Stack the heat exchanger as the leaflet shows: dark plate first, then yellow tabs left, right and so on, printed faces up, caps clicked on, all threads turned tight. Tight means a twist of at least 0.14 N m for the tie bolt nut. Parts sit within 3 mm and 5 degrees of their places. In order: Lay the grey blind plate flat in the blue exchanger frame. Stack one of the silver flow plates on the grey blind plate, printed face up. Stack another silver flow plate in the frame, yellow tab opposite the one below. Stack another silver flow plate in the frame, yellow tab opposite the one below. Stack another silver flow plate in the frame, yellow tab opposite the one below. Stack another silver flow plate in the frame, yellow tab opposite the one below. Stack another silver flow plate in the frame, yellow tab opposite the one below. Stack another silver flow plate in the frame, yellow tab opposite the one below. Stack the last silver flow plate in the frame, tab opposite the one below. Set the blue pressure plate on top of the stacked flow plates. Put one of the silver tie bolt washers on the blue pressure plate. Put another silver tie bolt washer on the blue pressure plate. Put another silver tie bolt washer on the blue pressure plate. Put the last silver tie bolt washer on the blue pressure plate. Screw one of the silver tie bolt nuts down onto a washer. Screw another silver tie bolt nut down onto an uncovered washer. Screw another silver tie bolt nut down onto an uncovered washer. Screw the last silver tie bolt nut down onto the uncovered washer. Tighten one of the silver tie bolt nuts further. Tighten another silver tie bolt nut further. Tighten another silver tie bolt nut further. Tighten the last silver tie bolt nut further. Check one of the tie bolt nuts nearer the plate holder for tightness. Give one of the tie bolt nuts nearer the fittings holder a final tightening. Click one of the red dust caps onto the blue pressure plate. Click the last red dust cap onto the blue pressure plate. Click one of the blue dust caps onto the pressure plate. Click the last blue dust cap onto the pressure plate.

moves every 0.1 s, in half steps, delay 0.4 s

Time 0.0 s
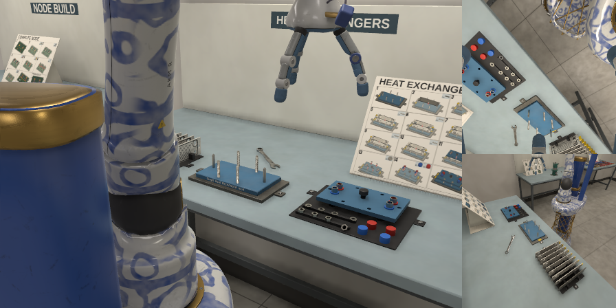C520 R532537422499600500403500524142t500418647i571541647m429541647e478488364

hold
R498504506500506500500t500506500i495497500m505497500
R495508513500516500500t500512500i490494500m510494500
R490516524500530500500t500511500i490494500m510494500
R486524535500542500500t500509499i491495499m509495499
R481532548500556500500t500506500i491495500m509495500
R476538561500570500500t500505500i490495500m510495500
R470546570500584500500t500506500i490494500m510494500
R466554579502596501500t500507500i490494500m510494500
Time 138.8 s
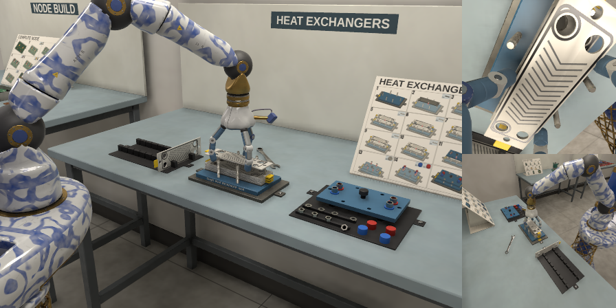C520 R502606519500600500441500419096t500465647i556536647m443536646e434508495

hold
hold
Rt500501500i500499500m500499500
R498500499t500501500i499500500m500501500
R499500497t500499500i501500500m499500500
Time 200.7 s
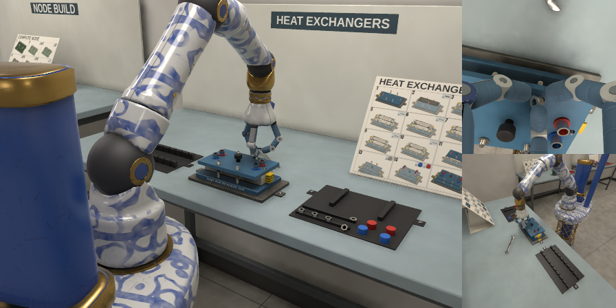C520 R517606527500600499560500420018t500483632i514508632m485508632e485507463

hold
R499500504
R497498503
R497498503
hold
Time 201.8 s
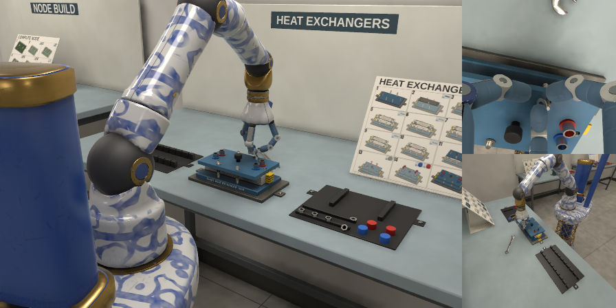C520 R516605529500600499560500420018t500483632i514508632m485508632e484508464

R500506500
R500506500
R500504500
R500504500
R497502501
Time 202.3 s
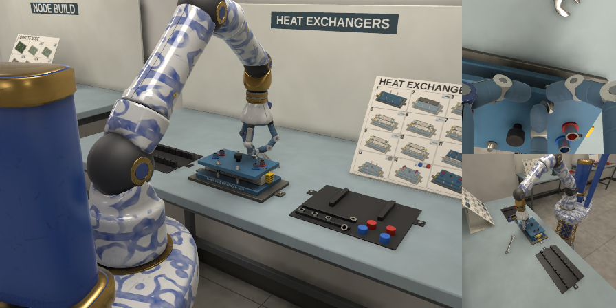C520 R516606530500600499560500420018t500483632i514508632m485508632e484508465

R497502503
R497502503
R497502503
R497500503
R497500503
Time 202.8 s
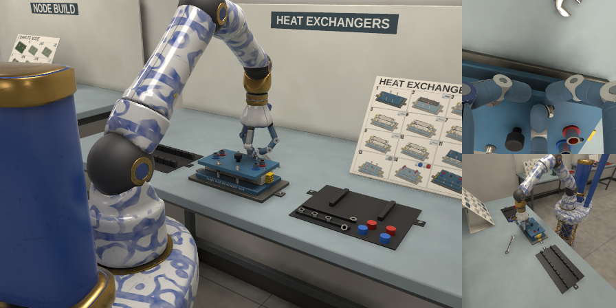C520 R515608530500600499560500420018t500483632i514508632m485508632e484509465

R497500503
R497500503
hold
hold
R500500500
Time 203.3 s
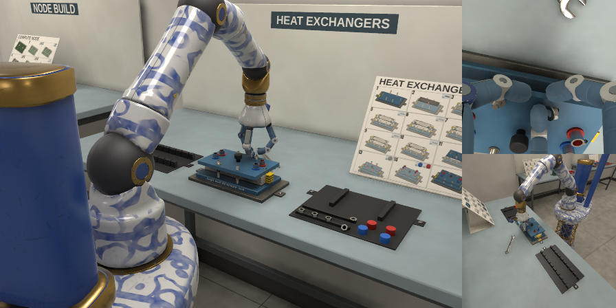C520 R514608531500600499560500420018t500483632i514508632m485508632e484509466

hold
R500498500t500502500i499499500m501499500
R500486500i497499499m502499499
R501474498500498500500i499500500m501499500
R503476488500492500500i498499499m502499499
R504486478500484500500i500500501m500500501
R507494471500478500500
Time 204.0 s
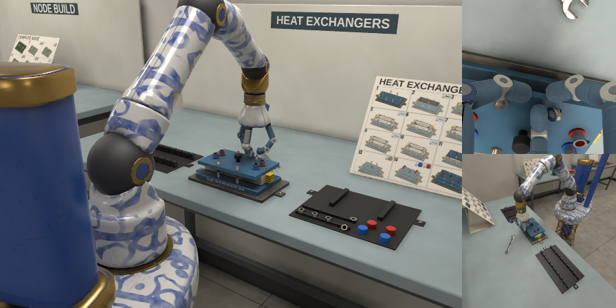C520 R514608531500600499560500420017t500484632i514508632m486508632e484509466

R507498471500476500500e510486474
R504504478500482500500
R503512488500490500500
R501516498
R501516498
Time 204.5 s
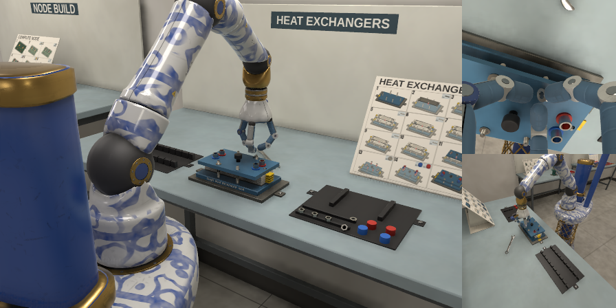C520 R515604527500600500569500428015t500485632i513508633m487508633e484506462

R501512498
R500510500
hold
hold
hold
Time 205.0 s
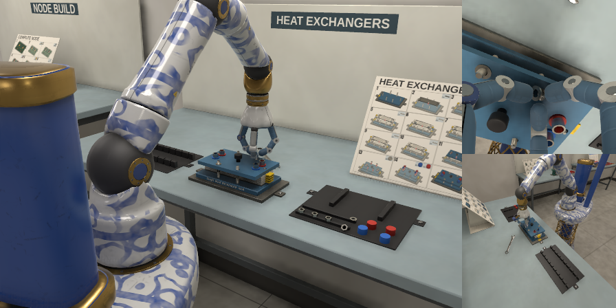C520 R516607524500600499574500433015t500485632i513508633m487508633e485506460

R497500501
hold
R495500502
R495498502
R496498505
R496500505
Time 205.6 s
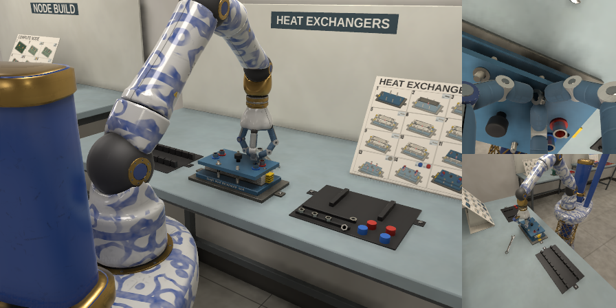C520 R515608524500600500574500433015t500485632i513508633m487508633e486506461

R497500503
R495500502
R494500504
R496500505
R497498503
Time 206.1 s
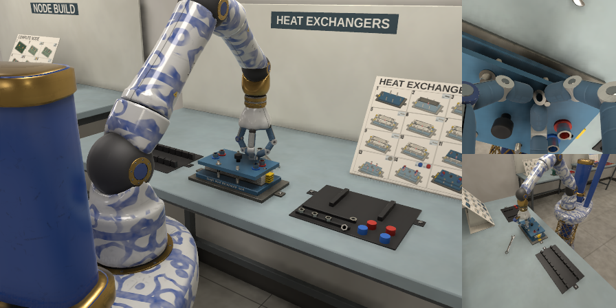C520 R514608525500600500574500433015t500485632i513508633m487508633e485506461

R497498503
R497500503
R497500503
hold
hold
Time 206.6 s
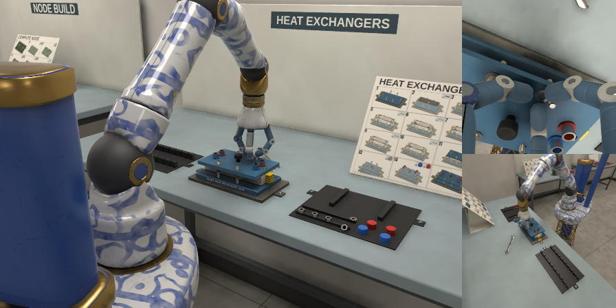C520 R513608526500600500574500433015t500485632i513508633m487508633e485506462

hold
Rt500498501i502501500m499501500
R501500498
R504500495
R507500494
R506500496
R503502497
hold
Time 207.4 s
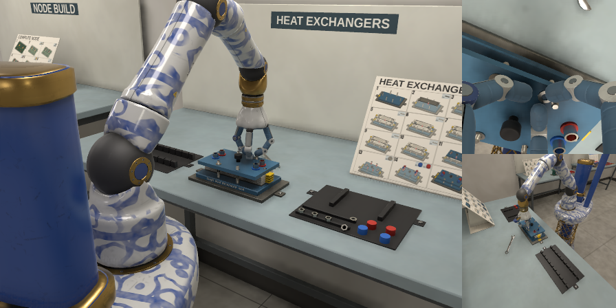C520 R513608527500600500574500433016t500484633i514508633m486508633e484506462

R500504500
hold
hold
hold
hold
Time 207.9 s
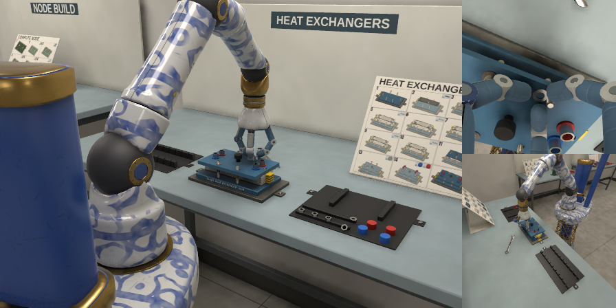C520 R514608526500600500574500433018t500483633i515509633m486508633e485506462

R500500500
hold
hold
Rt500506500i495497500m505497500
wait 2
Rt500505500i495497500m505497500
Rt500502498i497498498m503498498
Rt500504496i495497495m505497495
R500498500
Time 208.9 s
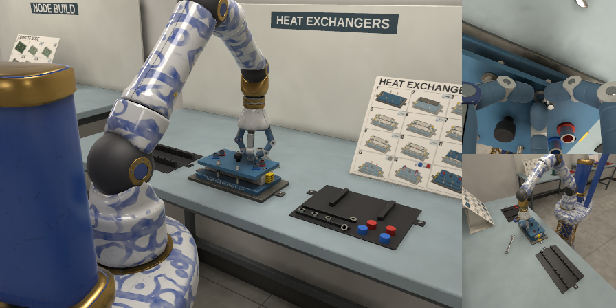C520 R514609526500600500574500433010t500487633i512507633m489507633e485506462

R500488500
R500480500
R503478499
R507484494
R511492487
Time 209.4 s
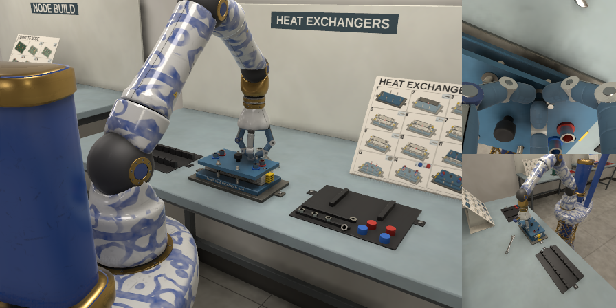C520 R514609526500600500574500433010t500487633i511507633m489506633e485506462

R512498485
R507500492
hold
hold
R500502500
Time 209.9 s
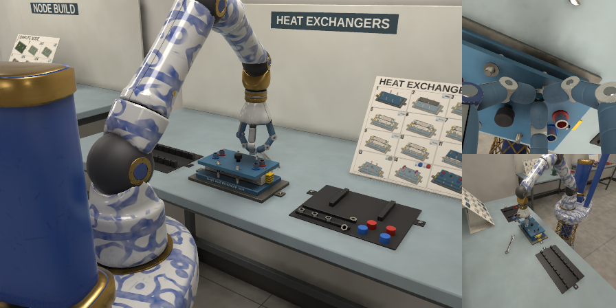C520 R515604524500600500574500433010t500488633i511507633m489507633e484505460

hold
R500502500
hold
hold
R500500500
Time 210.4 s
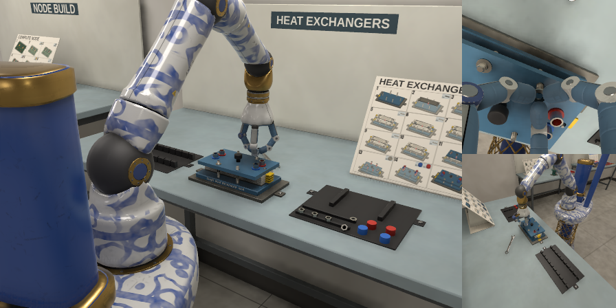C520 R516605523500600500574500433010t500488633i511507633m489507633e485505459

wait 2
R500502500
R500506500
R502510501
R500510500
R500510500
R500510500
R500508500
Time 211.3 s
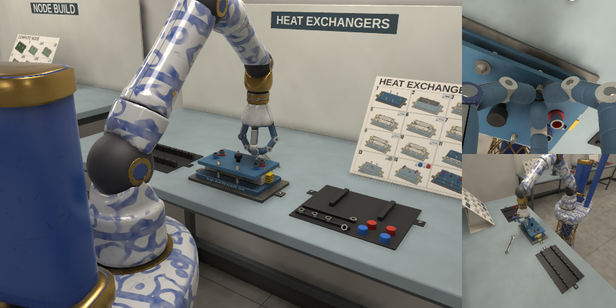C520 R516606523500600500574500433010t500488633i511507633m489507633e485505460

R500504500
hold
hold
Rt500503498i496498498m504498498
R500498500t500501499i499499499m501499499
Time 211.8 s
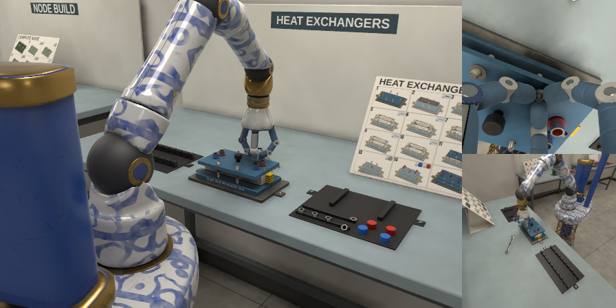C520 R516608523500600500574500433010t500488633i511507633m489507633e485506461

R500496500t500499500i501500500m499500500
R500492500t500498500i501501500m499501500
R500476500t500497500i502501500m498501500
R503462497t500497500i503502500m497502500
R520466478i502501500
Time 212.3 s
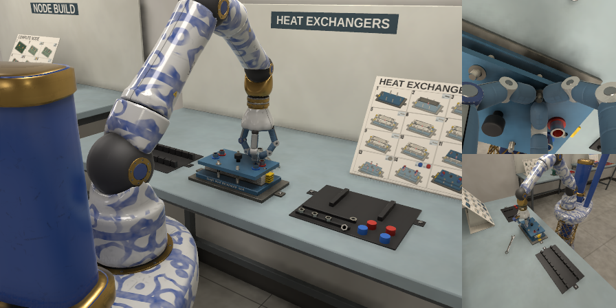C520 R516608524500600500574500433010t500488633i511507633m489507633e485506461

R539482455500502500500
R561490427500504500500
R577490408e521484448
R585494400500504500500e525488448
R588500397e527494453
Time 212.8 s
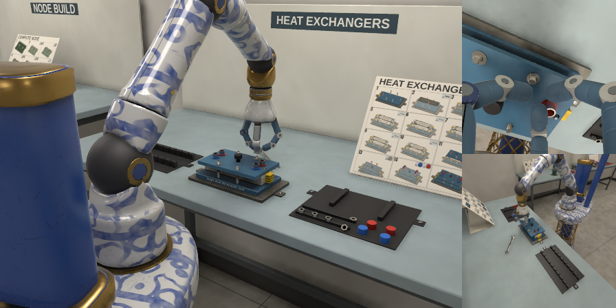C520 R519602520500600500574500433017t500484633i514508633m486508633e484503458

R588502397498504499500
R588504397498504499500
R589506395500504500500
R587506399
R576514412498502499500
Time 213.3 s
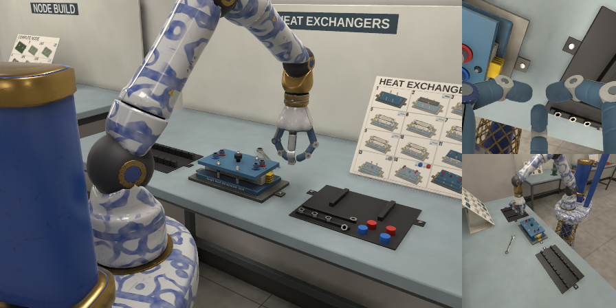C520 R540601495500600500572500430017t500484633i514508633m486509633e490500445

R562526426498502499500
R546542445
R533552461
R521552474499502497500
R516546481
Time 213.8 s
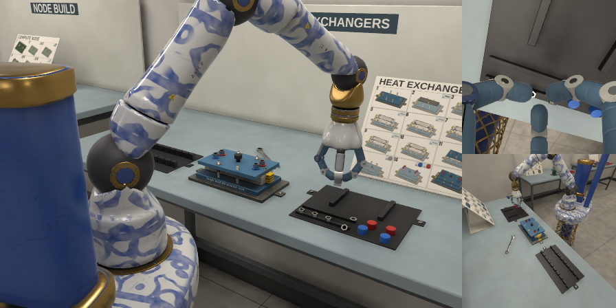C520 R561603470499600500570500428017t500484633i514508633m486509633e498502436

R509526488
R503510497
hold
hold
hold
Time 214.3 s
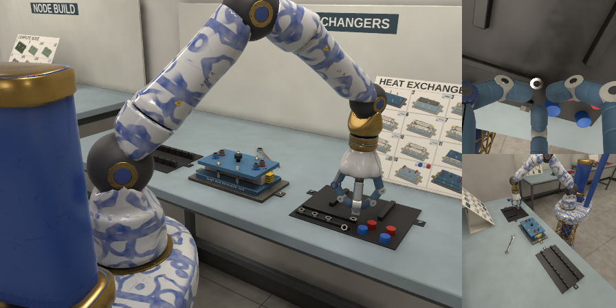C520 R568615461500600500569500428017t500484633i514508633m486509633e507508434

R494514500e507504494
R491526501
R493528502
R495522502
hold
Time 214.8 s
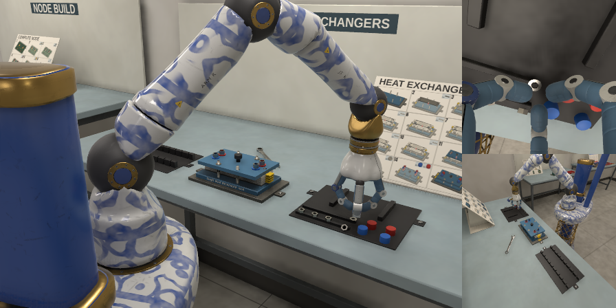C520 R569616461500600499569499428017t500484633i514508633m486509633e507509434

R500502500
hold
Rt500499501
Rt500502501i497498500m502498500
Rt500504501i496497500m504497500
Ri495497500m504497500
Rt500504501i495497500m505498500
Rt500499500i498499499m501500499
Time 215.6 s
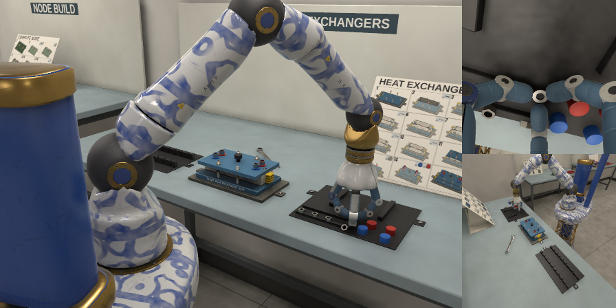C520 R567622461500600500569500428017t500484632i514508633m486509633e509510434

Rt500502498i495498496m504498497
R500502500i494497495m504497496
R498490499t500503498
R495474502500498500500i495498496
R486450509500494500500
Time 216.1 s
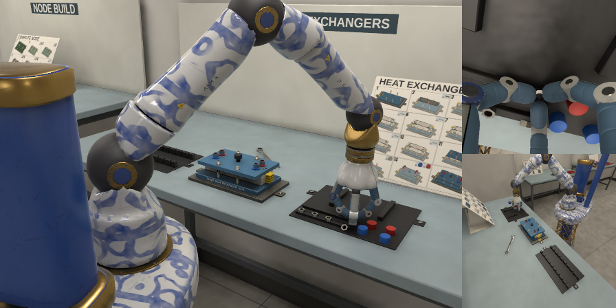C520 R567621461500600500569500428010t500488633i511506634m489507634e509510434

R473432519500490500500t500502498i496498497
R455418532500486500500t500502499i497498498m503499498
R438416542499484502500i496498498
R418442556499482502500m504499498
R401474566499480502500t500503498i495497497m504498497
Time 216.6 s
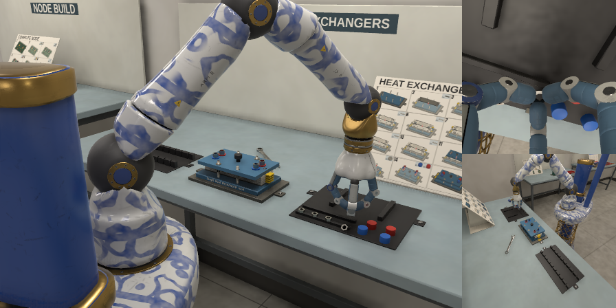C520 R566616462500600500570499429009t500488632i511506633m488506633e506507434

R391494573499480502500
R394498572502480501500e460482510
R394500572501480503500
R395500570499480502500
R394500572499482502500t500502498i496498497m504499498
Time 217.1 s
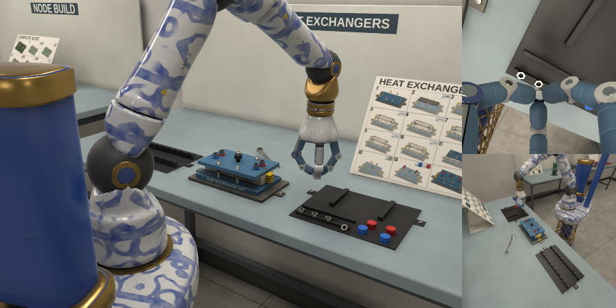C520 R544600476501600499582499442009t500488632i511506633m489506633e490497435

R398500567501482503500t500502499i497498498m503499499
R416504555502484501500m503499498
R436510541502488501500
R456518530501490503500
R470522521499492502500
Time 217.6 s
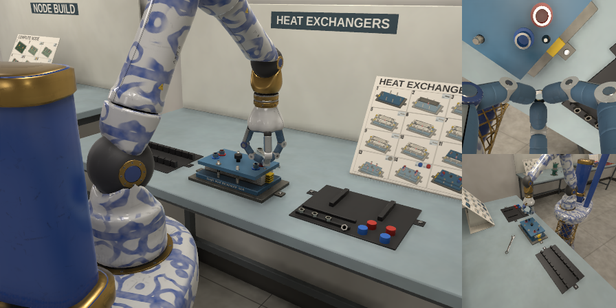C520 R516600496501600499591499458009t500488632i511506633m489506633e479493439

R485516511500496500500
R494508504
hold
hold
hold
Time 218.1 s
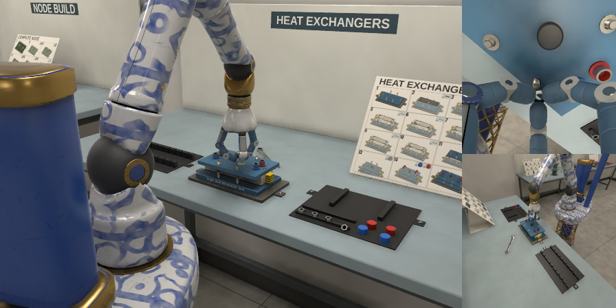C520 R503604505500600499594499467009t500488632i511506633m489506633e477494445

R500500500500500506500
R502506501498500516500
R502508501500500517500
R500508500
R498504499499498502500
hold
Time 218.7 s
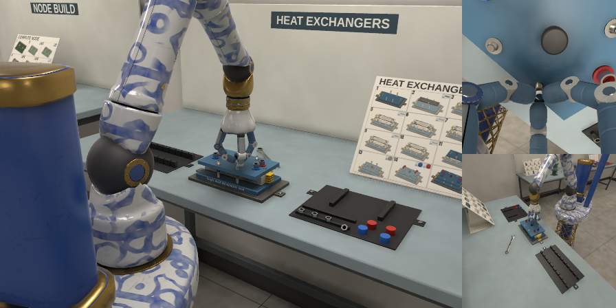C520 R502605505499600500594501467009t500488632i511506633m489506633e477494445

R500502500
R500502500
R500504500e508502497
hold
R501502498
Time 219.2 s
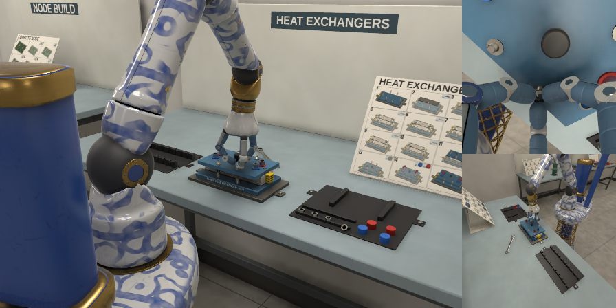C520 R502606505491600499594508468009t500488632i511506633m489506633e481496446

hold
R500502500
R500502500
R500502500
R500502500
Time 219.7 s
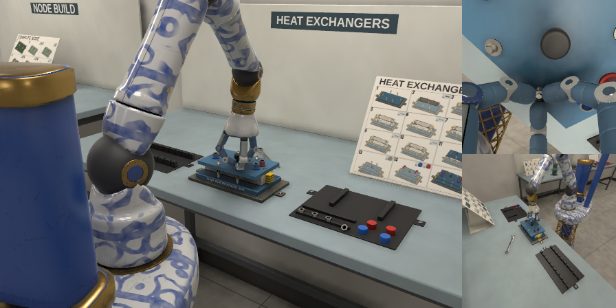C520 R502607505491600499594508468009t500488632i511506633m489506633e482497446

R500502500
R500502500
hold
hold
hold
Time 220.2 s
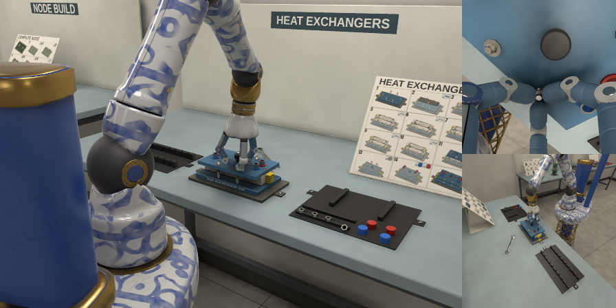C520 R502608505491600499594508468009t500488632i511506633m489506633e482497446

hold
R500502500
hold
R500502500
R500502500
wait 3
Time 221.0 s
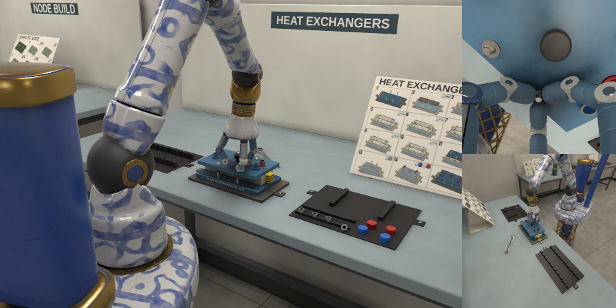C520 R502608505491600499594508468009t500488632i511506633m489506633e483497447

R500498500t500501499i499499499m501500499
Rt500499500i499500500m501500500
R500496500i501501500m499501500
R500492500t500498500i502501500m498501500
R500474500t500497500i503501500m497501500
R502460501t500496500i504502500m497502500
R507468494502490501500
R513486488502478501500
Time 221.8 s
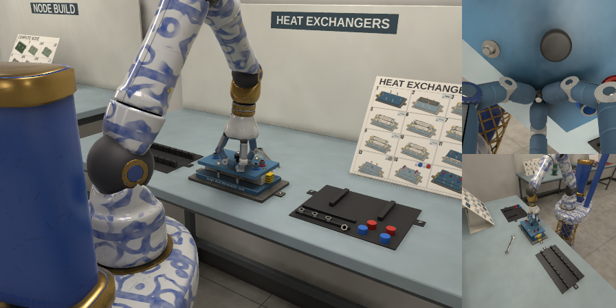C520 R502608505491600499594508468010t500487632i511506633m488506633e483497447

R524494477503464499500i500501500
R531494471505452498500
R541492462506436496500
R551492453506422496500
R560496446506408496500
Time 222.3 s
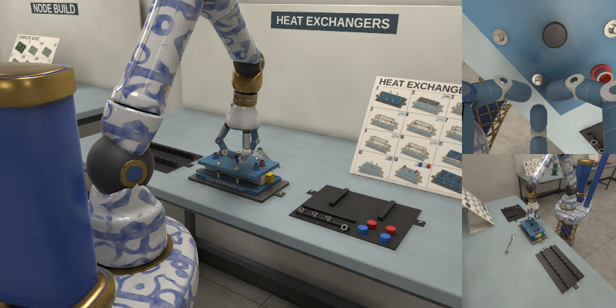C520 R504602504491600499597508475019t500483632i515508633m485508633e481495443

R565502440507398494500
R565506440505396493500e524502460
R561506443505400493500
R556504451502412494500
R547504458502426494500
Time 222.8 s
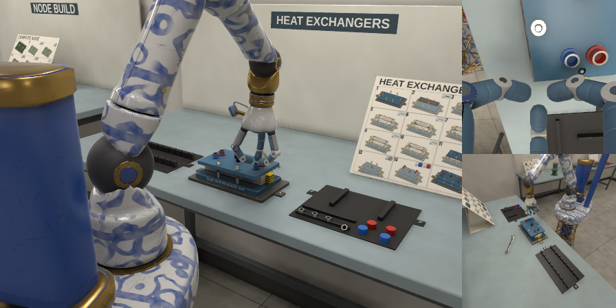C520 R515600493494600500592505538019t500483632i515509633m485508633e483493436

R537510465500444496500
R532518468499456497500
R530536473501474498500
R529552475501488498500
R524556477
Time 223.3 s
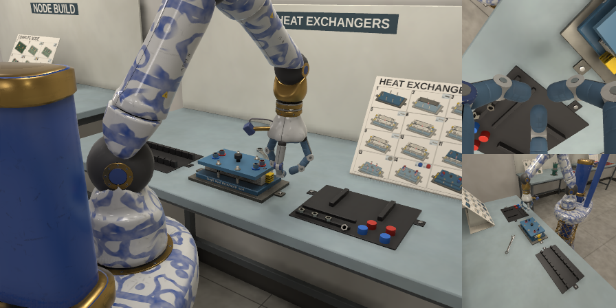C520 R531602479499600500533500594019t500483632i515509633m485508633e489494427

R518548481
R509528488
R503510497
hold
hold
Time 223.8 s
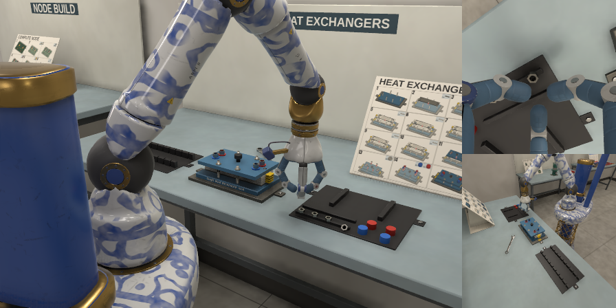C520 R539612471500600500511500599019t500483632i515509633m485508633e497499425

hold
R496512500
R494524500
R496526500
R497520501
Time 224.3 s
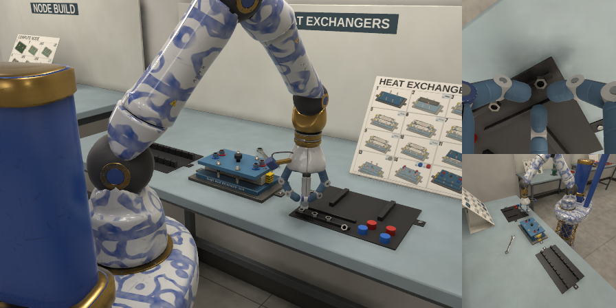C520 R540616470500600500511500599019t500483632i515509633m485508633e499500425

Re509506499
hold
R501500498
hold
Rt500503500i497498500m503499500
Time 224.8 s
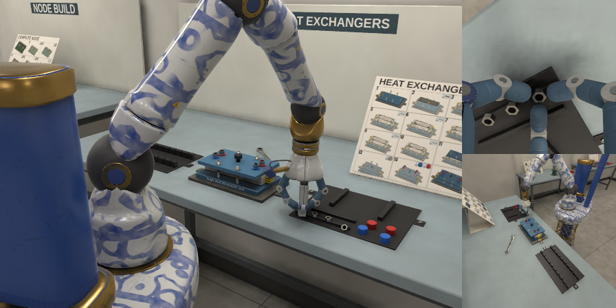C520 R539621470500600500511500599019t500483632i515509633m485508633e501502426

Rt500505500i495497500m504498500
Rm504498500
Rt500504501i495497500m504497500
Rt500504501i495497500m504497500
Rt500499500i499499499m501500499
Rt500501498i496498497m504498497
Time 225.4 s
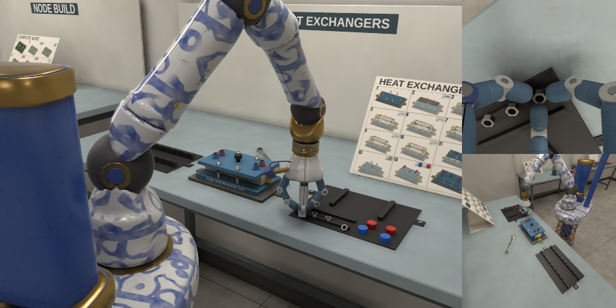C520 R539621470500600500511500599014t500485632i513508633m487508633e502502426

Rt500503497i495497495m505497496
R498500499m504498497
R497490501500498500500
R499478502500494500500t500504498m505497497
R496470505500486500500
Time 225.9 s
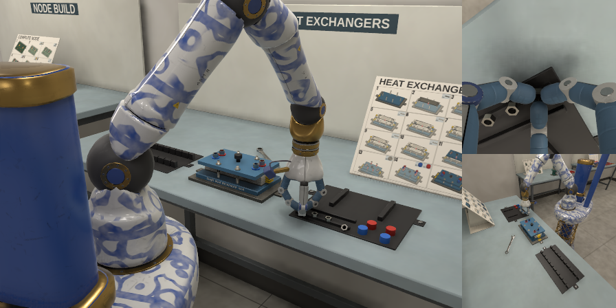C520 R539621470500600500511500599008t500487632i509505633m490506632e502502426

R493462508500474500500
R489448511500458500500
R486438514500446500500
R479434520500434500500
R470438527500422500500
